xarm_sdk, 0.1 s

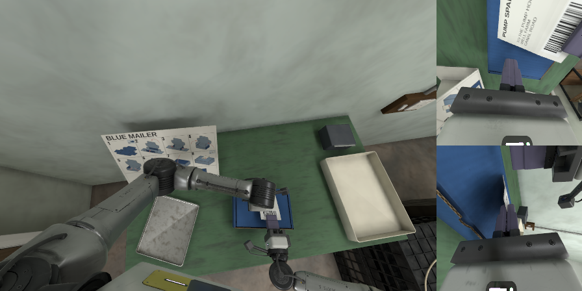R 237 -189 122, 92 19 -34, 34 7 94, 0. L 294 -105 127, 0 0 -100, -98 -22 0, 0. Base. Head 13 69. Camera 214 13 832, 35 8 -93, 23 -97 0
right.set_servo_cartesian([237.1, -189.2, 122.5, 110.0, 0.0, 101.9])
right.set_gripper_position(2)
left.set_servo_cartesian([293.7, -104.9, 127.1, 179.8, 0.1, -77.3])
left.set_gripper_position(0)
base.move(0.0, 0.0, 0.0)
head.move(13.2, 68.8)

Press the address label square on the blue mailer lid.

right.set_servo_cartesian([230.3, -190.8, 103.5, 110.1, 0.0, 101.9])
right.set_gripper_position(0)
left.set_servo_cartesian([299.9, -144.5, 120.1, 179.9, -0.1, -77.4])
base.move(-0.1, -0.1, 0.0)
